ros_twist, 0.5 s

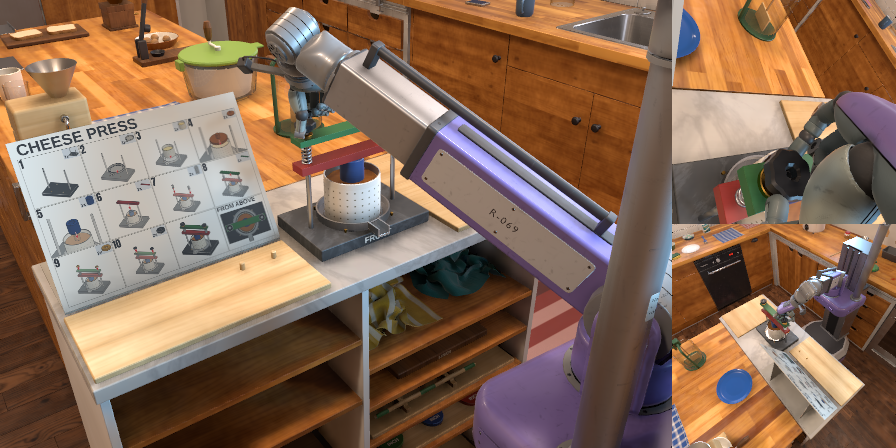R 633 193 231, 0 1 -100, 75 -66 -1, 14, tips 17 23 104, 17 73 105, 7 32 76, -8 29 69, -16 30 60. Camera -384 698 698, 76 -42 -50, -50 -87 -3

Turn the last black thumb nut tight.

twist: {linear: {x: 0.001, y: 0.000, z: 0.001}, angular: {x: 0.00, y: 0.00, z: 0.38}}
gripper: {position: 0.018}
thumb: {thumb_x: -0.002, thumb_y: -0.011, thumb_z: 0.004}
index: {index_x: -0.001, index_y: 0.013, index_z: 0.002}
middle: {middle_x: 0.000, middle_y: 0.001, middle_z: 0.002}
ring: {ring_x: 0.000, ring_y: 0.000, ring_z: 0.000}
little: {little_x: 0.000, little_y: 0.000, little_z: 0.000}
